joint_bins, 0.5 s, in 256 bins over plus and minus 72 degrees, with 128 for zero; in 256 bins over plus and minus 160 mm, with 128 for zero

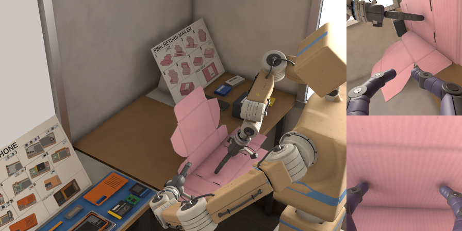R joints 95 -12 -118 95 -67 -22 105, 388 -23 818, 40 1 -92, -3 100 0, 112, tips 0 -65 146, 0 64 146. L joints 57 60 -96 87 9 46 42, 425 195 908, 26 -96 -13, 26 20 -95, 23, tips 0 19 146, 0 -20 147. Torso joints 480. Base. Camera -374 1376 2135, 48 -67 -57, -81 -59 0

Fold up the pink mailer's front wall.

128 131 130 120 131 141 116 197 128 128 128 128 126 129 92 138 105 151 181 120 36 42 128 128 128 128 128 128 129 128 128 128
